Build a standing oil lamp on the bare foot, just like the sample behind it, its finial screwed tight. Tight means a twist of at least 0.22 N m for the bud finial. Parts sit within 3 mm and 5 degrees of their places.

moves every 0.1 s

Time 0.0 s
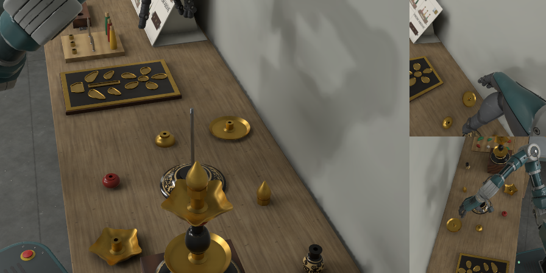C535 R473644575500600501578499563096t515488623i521606624m504606625r487607622l472604602e431598479

R498499500
Rm500498500
Ri498500500m500481499r500489501l500498501
Ri496500500m500456485r500458494l502476507
Ri495500500m502445462r502437467l506446496
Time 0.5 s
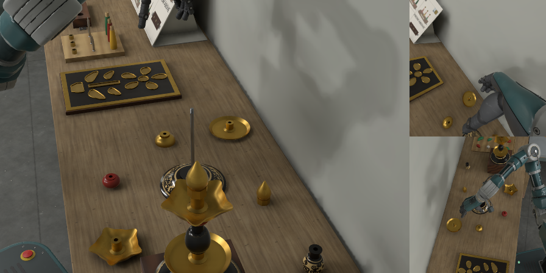C535 R473644575500600501578499563086t515488623i518605624m504573618r487578620l473589608e431598479

Rm502459456r503449447l507439468
Ri498500500m502482469r502476456l505461455
Rl501489465
Rm500499493r500500496l500501484
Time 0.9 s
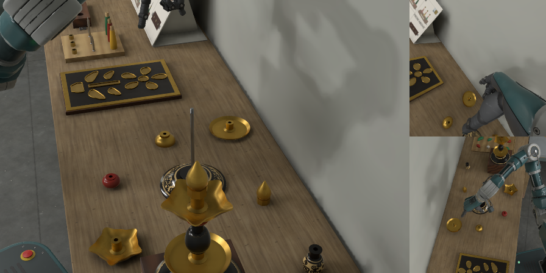C535 R473644575500600501578499563072t515488623i516605624m506544579r490539571l478538566e431598479

Rr500500498l500501494
Rr500501496l501500497 B501500496
B504499486
Rr500500498 B509499472
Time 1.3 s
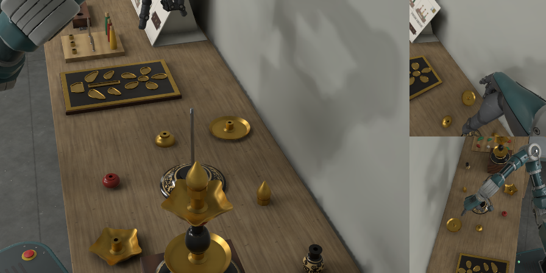C535 R474644574500600501579499562072t515488623i516605624m506543575r490540567l479539560e431598478

Rr500500499 B514498458
B518497445
R499500501 B521496435
B523496428
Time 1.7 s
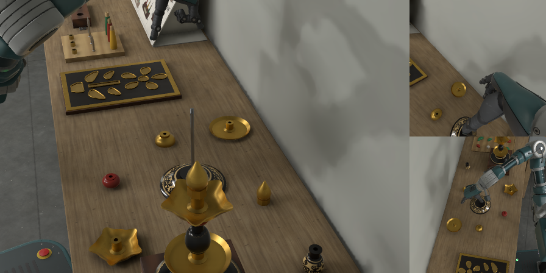C535 R483644558500600501587499550072t515488623i516605624m506543575r490540566l479539560e426598470

B524496424
B524496422
B524495423
B523496427
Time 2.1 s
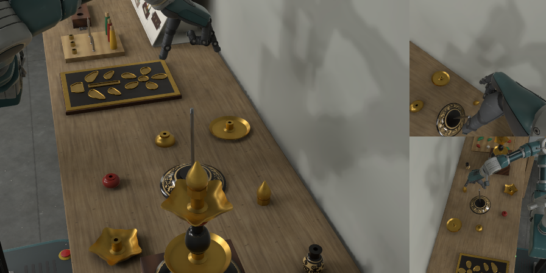C535 R491644532500600501596499529072t515488623i516605624m506543575r490540566l479539560e416598458

B521496433
B518497442
B514497454
B510499467
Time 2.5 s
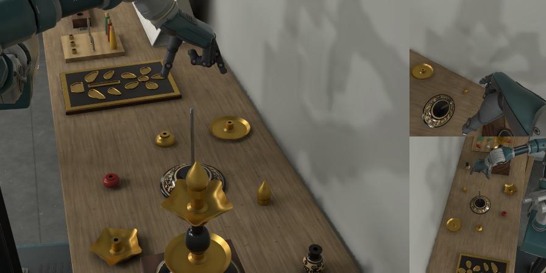C535 R493644509500600501599499511072t515488623i516605624m506543575r490540566l479539560e407598451

B506499481
hold
hold
hold
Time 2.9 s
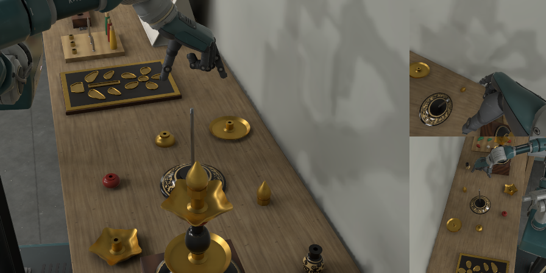C535 R493644507500600501600499509072t515488623i516605624m506543575r490540566l479539560e405598450

hold
hold
hold
R498499499
R497499495501501500500
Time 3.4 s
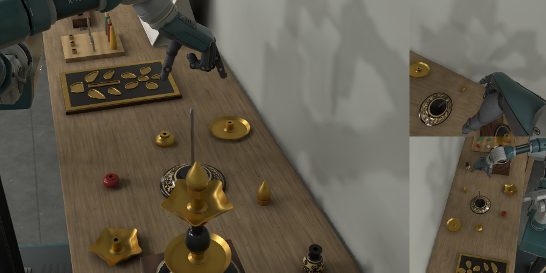C535 R493644507500600501600499509072t515488623i516605624m506543575r490540566l479539560e405598450

R497498490502502499500
R496498485503503499500e489511489
R495499482503503499500e487514487
R494500480504503499500e486518485
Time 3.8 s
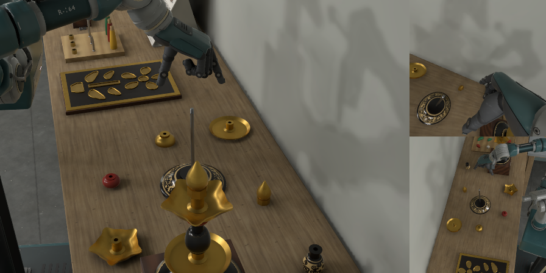C535 R492643500502600505600498505072t515488623i516605624m506543575r490540566l479539560e401602446

R493502478505503499500e485524482
R492504477507503499500e484528481
R492507478507502499500e486532481
R492509481508501500500e488536481
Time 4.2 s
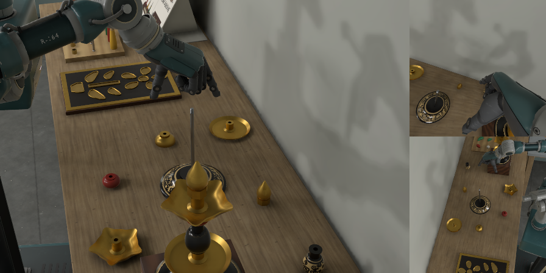C535 R489646490504599515600496501072t515488623i516605624m506543575r490540566l479539560e395613438

R492512486508499500500e492541482
R494515492509498500500e496544483
R495517499509496500500
R497518506509494500500e508549488
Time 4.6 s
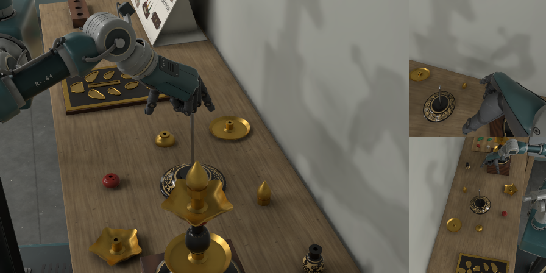C535 R487652487503596529600496505072t515488623i516605624m506543575r490540566l479539560e393630432

R500518514509491500500e513548491
R502517523508488500500e521545495
R502514532507486500500e527543500
R503511540506485499500
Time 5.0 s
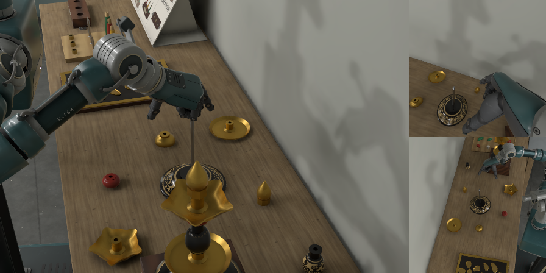C535 R487659497497592539598494521072t515488623i516605624m506543575r490540566l479539560e402649430

R502507546504483498500e539534508
R501504551502481497500e536513510
R498500553500481496500e536503512
R495499555498480496500e542507516
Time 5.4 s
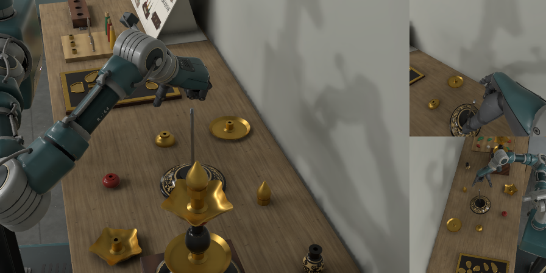C535 R487661518490591539588490546072t515488623i515605624m506543575r490540566l479539560e420660435

R493497554497480495500e542503519
R490495553495480494500e541497521
R487495550493481494500e539490523
R485495546492482493500e535486523
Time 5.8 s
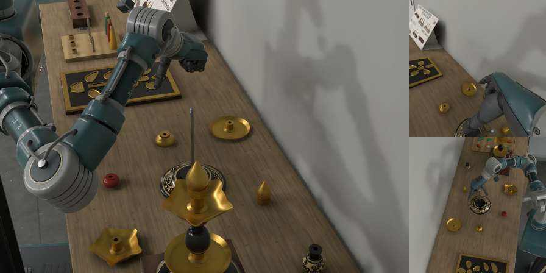C535 R483659539488595528571489570072t515488623i516605624m506543575r490540566l479539560e438659444

R484496542492483493500e530482522
R484497537491484493500e527480521
R485497532491486493500e523479522
R486498527491488494500e519480519
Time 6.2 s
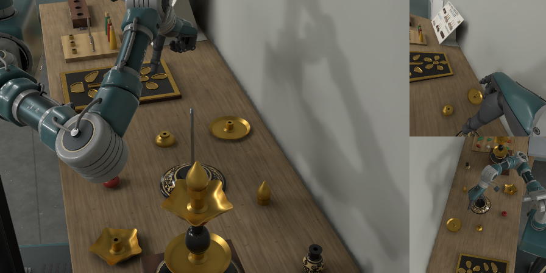C535 R478658553493599513553493585072t515488623i516605624m506543575r490540566l479539560e450651454

R488499522492490494500e515481518
R489500518493492495500e511484514
R491500514494494496500e509488512
R493500510495495497500e506489509
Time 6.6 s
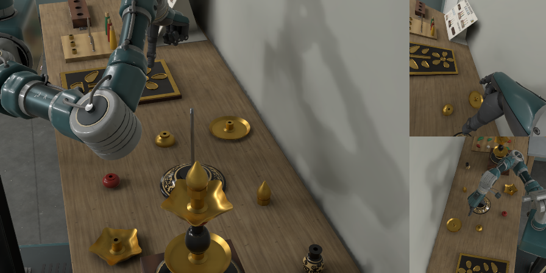C535 R474658559498600502543498590072t515488623i516605624m506543575r490540566l479539560e456643461

R495500507497497498500
hold
R498500502499500499500
hold
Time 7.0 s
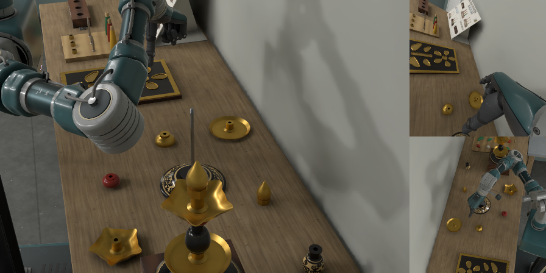C535 R473659560500600500541500591072t515488623i516605624m506543575r490540566l479539560e457641462

hold
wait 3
R498499502
hold
hold
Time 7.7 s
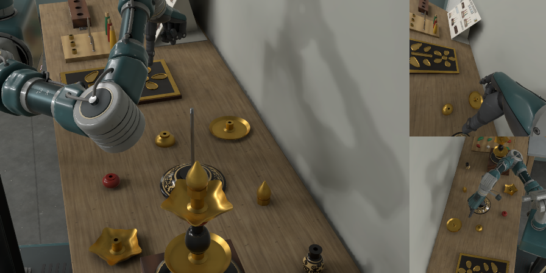C535 R473658560500600500541500591072t515488623i516605624m506543575r490540566l479539560e457641463

hold
R498509501t500505501i500496501
R498520501t500510501i500490501
R498534501t500512501i500489501
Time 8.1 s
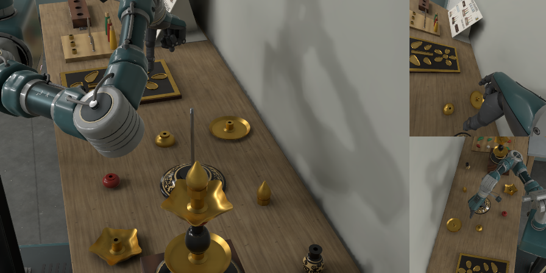C535 R473664561500600500541500591061t515495624i516598625m506543575r490540566l479539560e457643462

R499543501501500500500t500513500i500487500
R498549501t500509500i500497500
R498551500t500510501i500489501m500500499r500500499l500500499
R498551501t500504500i500496500r500501500e493524493
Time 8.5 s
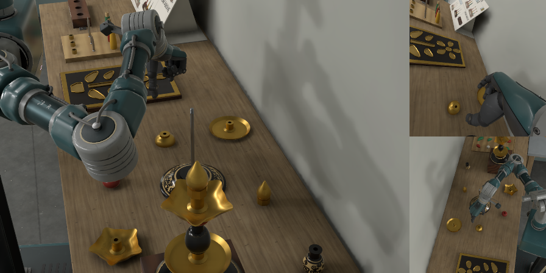C535 R473684560500600501541499591043t515508625i516587626m506544574r490540566l479539560e455653459

R498551501t500507500i500493500e492522492
R498549501t501517498i501486499m500500497r500501498l500501498
R499545501500501500500t500501500i500497500m500500501r500499500l501500500
R499535501t499495500i499504500m500500501r500499500l500500501
